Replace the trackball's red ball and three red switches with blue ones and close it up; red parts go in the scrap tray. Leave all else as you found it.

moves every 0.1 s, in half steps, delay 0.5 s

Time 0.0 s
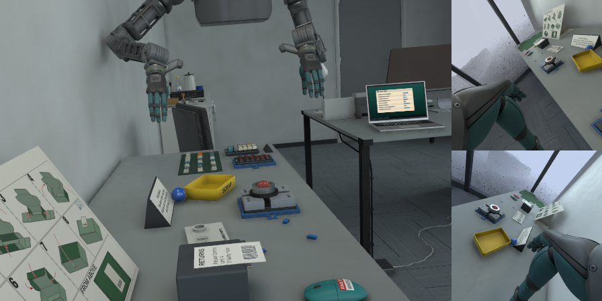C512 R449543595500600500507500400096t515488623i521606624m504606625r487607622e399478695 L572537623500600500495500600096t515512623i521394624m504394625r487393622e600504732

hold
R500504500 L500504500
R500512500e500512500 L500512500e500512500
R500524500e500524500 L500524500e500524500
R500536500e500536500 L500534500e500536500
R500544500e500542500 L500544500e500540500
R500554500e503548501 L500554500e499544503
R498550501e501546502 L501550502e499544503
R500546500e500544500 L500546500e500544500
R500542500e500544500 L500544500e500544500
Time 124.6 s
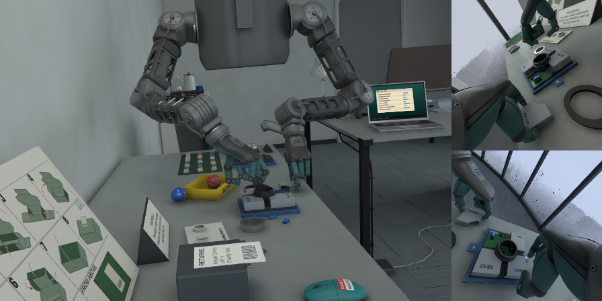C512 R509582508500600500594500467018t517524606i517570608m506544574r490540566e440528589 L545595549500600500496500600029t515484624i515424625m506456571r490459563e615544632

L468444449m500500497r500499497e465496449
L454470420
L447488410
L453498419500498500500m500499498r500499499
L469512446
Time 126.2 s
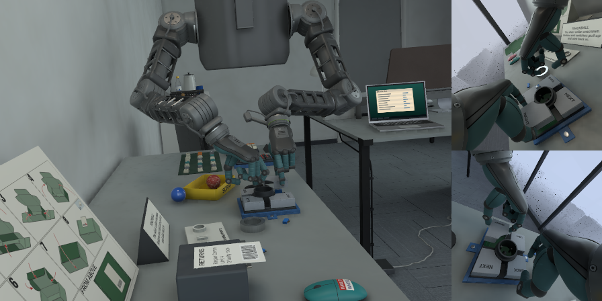C512 R509582508500600500594500467018t517524606i517570608m506544574r490540566e440528589 L532583527500600500495500600029t515484624i516424625m507455563r490458556e599541613

L503520501
L500518500
L500516500
L499510498
L498504497
L496504498
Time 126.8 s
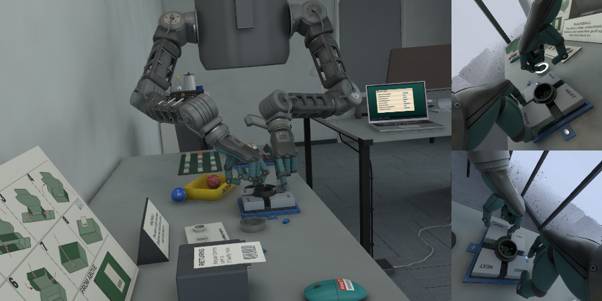C512 R509582508500600500594500467018t517524606i517570608m506544574r490540566e440528589 L533587527501600500494500600029t515484624i516424625m507455563r490458556e599542613

R500500500
L500502500t502484497r500499500
hold
hold
hold
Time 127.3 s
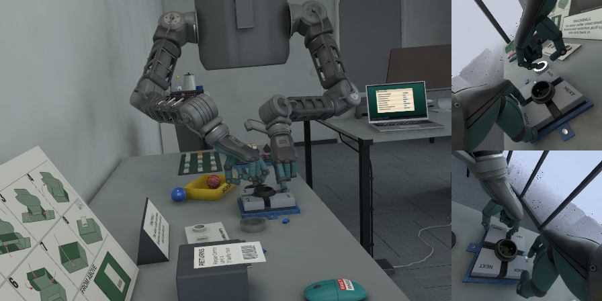C512 R509582508500600500594500467018t517524606i517570608m506544574r490540566e440528589 L533590527501600500494500600029t515484624i516424625m507455563r490458556e598542614

hold
hold
hold
L501502502
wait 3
Lt500492499i500508499
Lt500501500i500501500
Lt500502500i500498500
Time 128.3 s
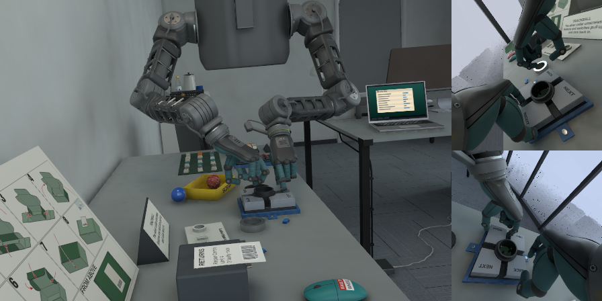C512 R509582508500600500594500467018t517524606i517570608m506544574r490540566e440528589 L533590527501600500494501600029t515484624i516424625m507455563r490457556e598542614

Lt500504500i500497500
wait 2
Li500499500
hold
L500494500
L500482500
L500472500
